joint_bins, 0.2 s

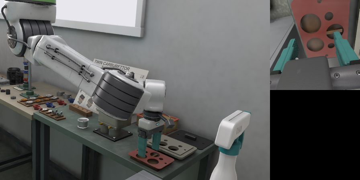R joints 93 77 -111 128 67 -82 -52, 659 -237 854, 0 0 -100, 100 1 0, 72. Torso joints 433. Base. Camera -104 -782 1306, 75 62 -24, 65 -75 8

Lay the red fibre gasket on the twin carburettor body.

128 124 122 125 122 131 127 196 128 128 128 128
